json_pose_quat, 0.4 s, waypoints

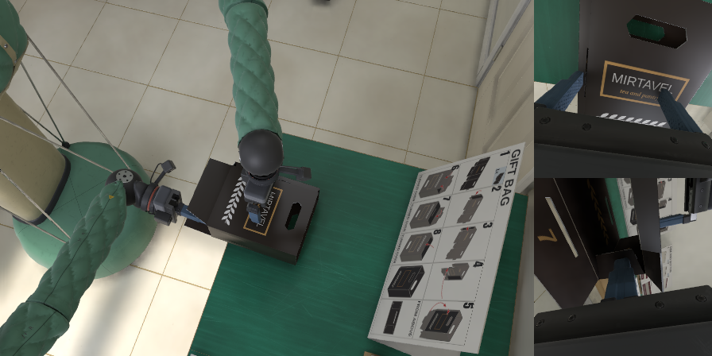R 663 -139 849, 99 -8 -14, 14 -1 99, 0. L 783 -62 889, 0 -2 -100, -7 -100 2, 110. Base. Camera 946 -469 1969, -15 38 -91, 96 27 -4
{"right": {"position": [0.663, -0.139, 0.849], "rotation": [0.481, 0.554, 0.513, 0.446], "gripper": 0.000}, "left": {"position": [0.783, -0.062, 0.889], "rotation": [0.008, 0.999, -0.037, 0.000], "gripper": 0.110}, "base": [0.000, 0.000, 0.000]}

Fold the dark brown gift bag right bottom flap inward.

{"right": {"position": [0.684, -0.139, 0.849], "rotation": [0.481, 0.553, 0.514, 0.446]}, "left": {"position": [0.782, -0.062, 0.881], "rotation": [0.012, 0.999, -0.041, 0.003]}, "base": [0.000, 0.000, 0.001]}
